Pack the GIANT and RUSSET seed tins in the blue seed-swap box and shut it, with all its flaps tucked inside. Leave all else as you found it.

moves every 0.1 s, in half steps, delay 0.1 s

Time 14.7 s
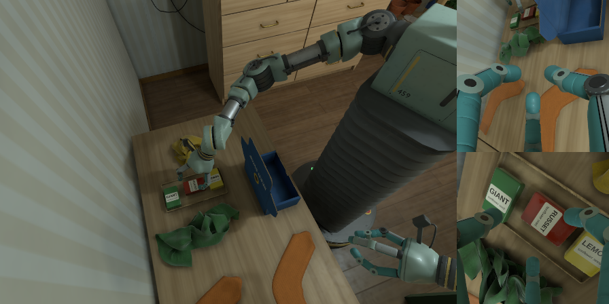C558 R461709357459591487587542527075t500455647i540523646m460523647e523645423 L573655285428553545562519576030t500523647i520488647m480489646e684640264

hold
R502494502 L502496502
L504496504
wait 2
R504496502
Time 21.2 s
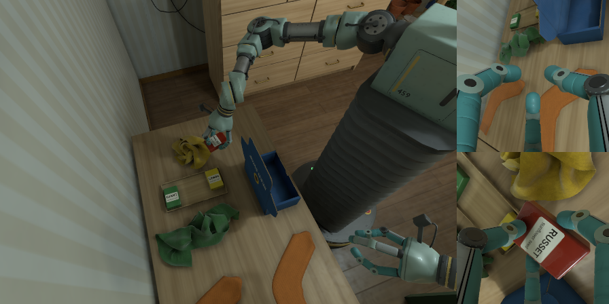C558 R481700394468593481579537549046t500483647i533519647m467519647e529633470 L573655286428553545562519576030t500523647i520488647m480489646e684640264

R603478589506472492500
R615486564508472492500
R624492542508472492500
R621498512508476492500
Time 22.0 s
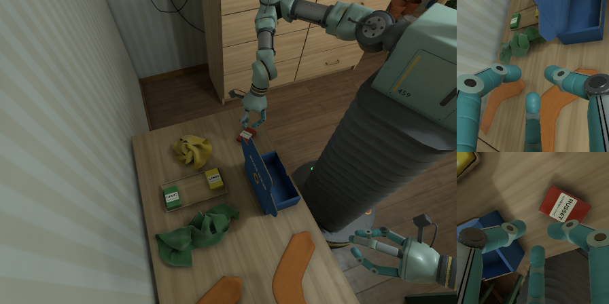C558 R516697409480596479565528570027t500483647i516517644m484517644e538619488 L573655286428553545562519576030t500523647i520488647m480489646e684640264

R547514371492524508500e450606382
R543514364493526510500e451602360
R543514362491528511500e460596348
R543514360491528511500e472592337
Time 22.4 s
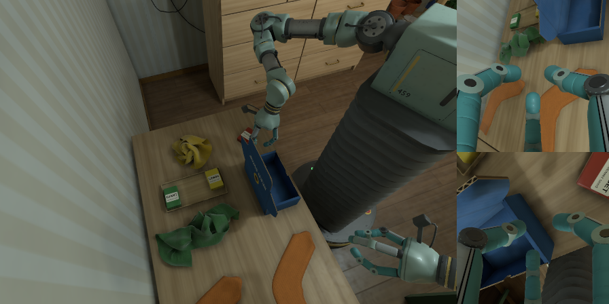C558 R525700389474594479572533561040t500483647i529517647m471517647e530636470 L573655286428553545562519576030t500523647i520488647m480489646e684640264

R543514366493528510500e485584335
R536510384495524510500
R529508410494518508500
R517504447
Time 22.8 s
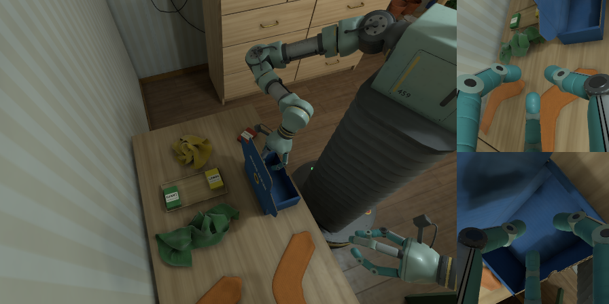C558 R531703366466592479578540548040t500483647i529517647m471517647e526650444 L573655285428553545562519576030t500523647i520488647m480489646e684640264

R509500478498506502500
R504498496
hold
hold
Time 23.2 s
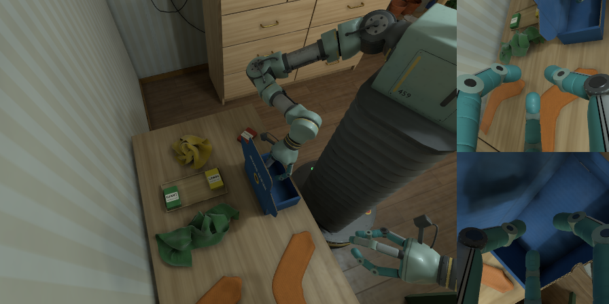C558 R533704359463591480579542543040t500483647i529517647m471517647e527653435 L574655285428553545562519576030t500523647i520488647m480489646e685640264

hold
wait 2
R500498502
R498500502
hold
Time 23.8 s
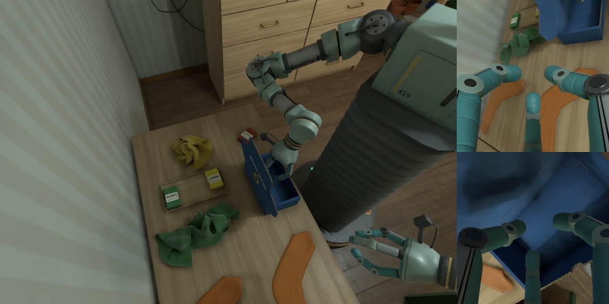C558 R533704359463591480580542543040t500483647i529517647m471517647e527653435 L574655285428553545562519576030t500523647i520488647m480489646e684640264

R500498502
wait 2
R505496524500496500500t500484500
R506494548502490498500t500477500i508504500m493504500
R502494582502482496500t500476500i510506500m490506500
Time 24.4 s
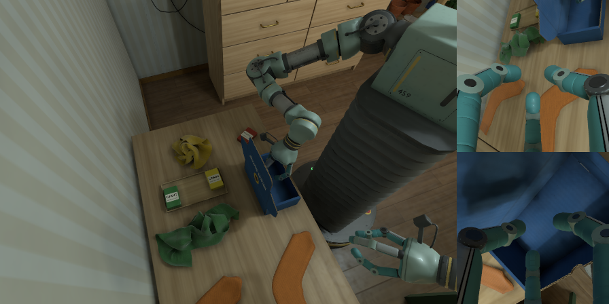C558 R533704360463591480579542544042t500480647i529517647m471517647e527653436 L574655285428553545562519576030t500523647i520488647m480489646e684640264

R494496606504476494500t500485500
R482498621504470494500
R472502626506468494500t500497500
R466504626504468494500
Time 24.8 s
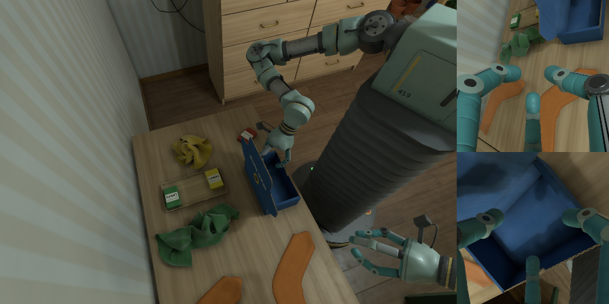C558 R532704375468592477575539554072t500456647i538522647m462522647e528647455 L574655286428553545562519576030t500523647i520488647m480489646e685640264

R464506624502472496500
R462510624500476500500
R460512622498478502500i501500500
R458516620494482504500
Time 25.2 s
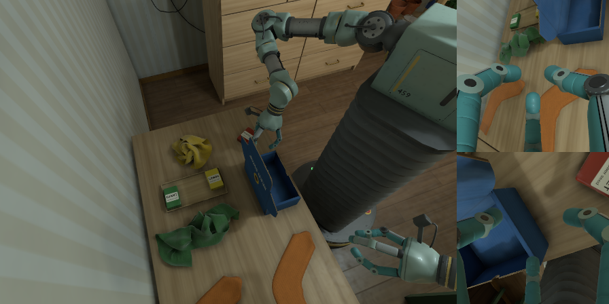C558 R526705396475593474566536566074t500455647i539523647m461522647e534632479 L573655286428553545562519576030t500523647i520488647m480489646e684640264

R458516616492486506500
R465514598492490506500
R474510573494492504500
R486504543
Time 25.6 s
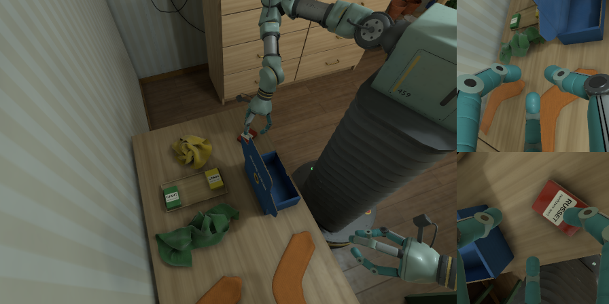C558 R519708415474592469558540571074t500455647i539522647m461522647e541616492 L573655286428553545562519576030t500523647i520488647m480489646e684640264

R495500520498498502500
R500498506
hold
hold
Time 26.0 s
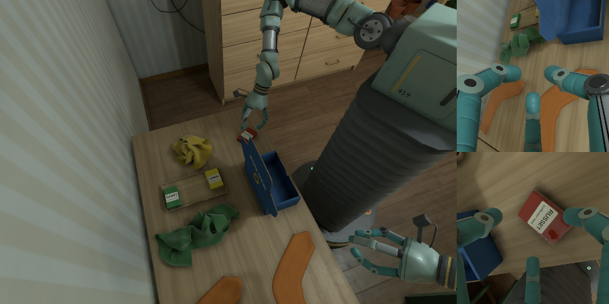C558 R517709421474591467556542571074t500455647i539522647m461522647e543612494 L573655286428553545562519576030t500523647i520488647m480489646e684640264

hold
hold
hold
R504498498
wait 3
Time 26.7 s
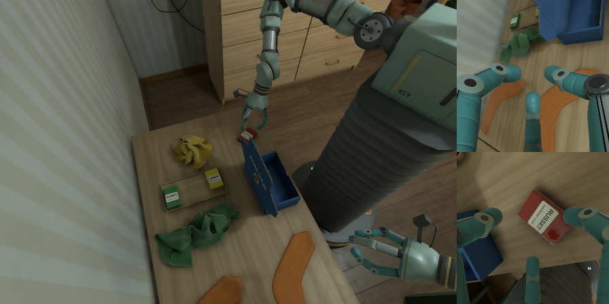C558 R517709420474591467556542571074t500455647i539522647m461522647e543612494 L573655286428553545562519576030t500523647i520488647m480489646e684640264

R502508496500502500500
R500522492
R495544484500506500500
R491556482500506500500
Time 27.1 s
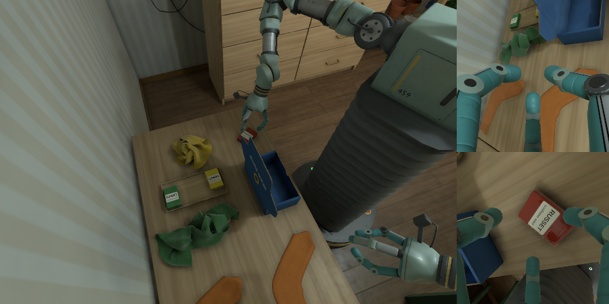C558 R517712420473591467557542571074t500455647i539522647m461522647e543614494 L573655286428553545562519576030t500523647i520488647m480489646e684640264

R491560480
R493556484
R495546488
R496536492
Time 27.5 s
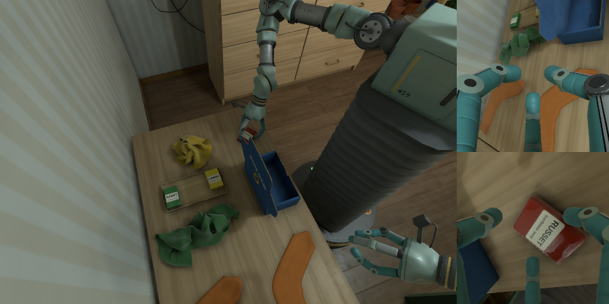C558 R515722416473591468559542569074t500455647i539522647m461522647e540622490 L573655286428553545562519576030t500523647i520488647m480489646e684640264

R498524496
R500514496
R500506498
hold
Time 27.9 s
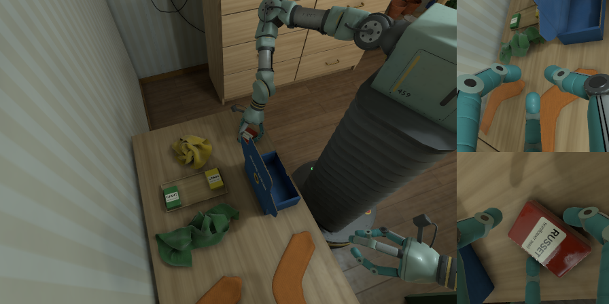C558 R514726416473591468559542569074t500455647i539522647m461522647e539627488 L573655286428553545562519576030t500523647i520488647m480489646e684640264

hold
hold
Rt500511500i492495500m510495500
Rt500513502i490495500
Rt500512502i491495500m508495500
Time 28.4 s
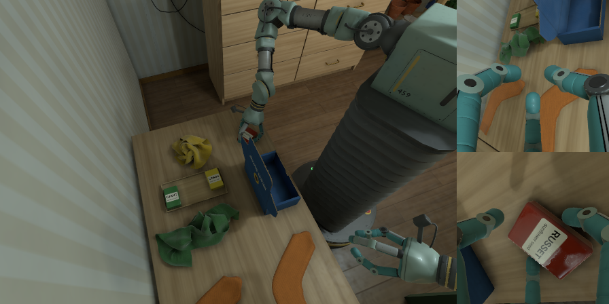C558 R514726415473591468559542569066t500460647i536521647m465521647e539627487 L573655286428553545562519576030t500523647i520488647m480489646e684640264

Rt500513500i492496499m506496499
Rt500516498i488495498m509496499
Ri485495497m513495498
Rt500508499i484496496m515496497
